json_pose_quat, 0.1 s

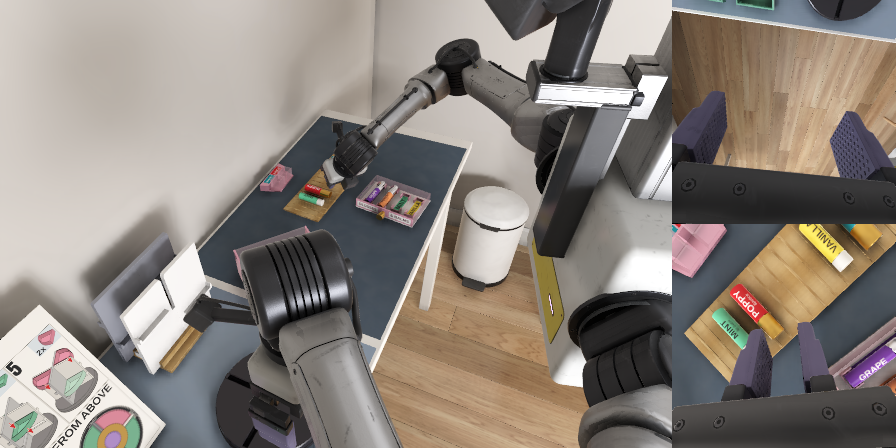R 492 -423 76, 34 -47 -81, -81 -59 0, 26. L 401 299 364, 2 0 -100, -32 -95 -1, 94. Base. Camera 322 538 834, 13 -72 -68, -99 -16 -1
{"right": {"position": [0.492, -0.423, 0.076], "rotation": [0.141, 0.849, -0.429, 0.274], "gripper": 0.026}, "left": {"position": [0.401, 0.299, 0.364], "rotation": [0.001, -0.987, 0.160, -0.009], "gripper": 0.094}, "base": [0.000, 0.000, 0.000]}

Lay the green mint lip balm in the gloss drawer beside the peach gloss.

{"right": {"position": [0.513, -0.419, 0.076], "rotation": [0.118, 0.882, -0.357, 0.285]}}
